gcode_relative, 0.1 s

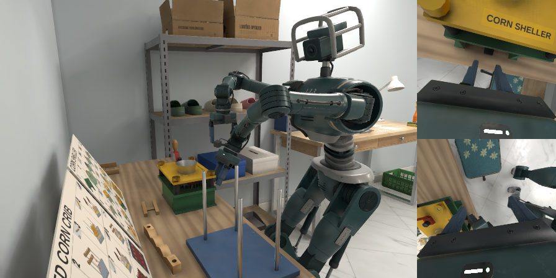R 433 -105 191, 0 -1 -100, -97 -26 0, 94. L 492 43 59, 49 14 -86, 28 -96 0, 36. Base. Camera 670 1033 455, -15 -96 -22, -99 15 -2

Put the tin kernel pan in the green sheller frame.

T2 G91 G1 X-9.1 Y-2.8 Z7.7
